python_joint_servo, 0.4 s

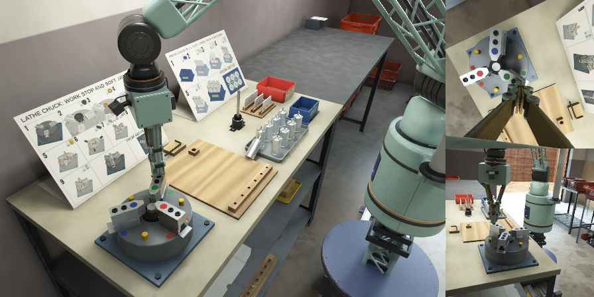R joints -50 44 82 0 55 -9, 606 680 162, 0 0 -100, 86 -52 0, 0. Torso joints 92. Base. Camera 94 1133 701, 45 -67 -58, -83 -56 1
arm.servo_j([-0.868, 0.767, 1.425, 0.000, 0.952, -0.158])
arm.gripper.move(0.000)
torso.move(0.092)
base.move(0.000, 0.000, 0.000)

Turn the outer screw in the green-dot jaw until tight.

arm.servo_j([-0.869, 0.767, 1.425, -0.001, 0.952, -0.818])
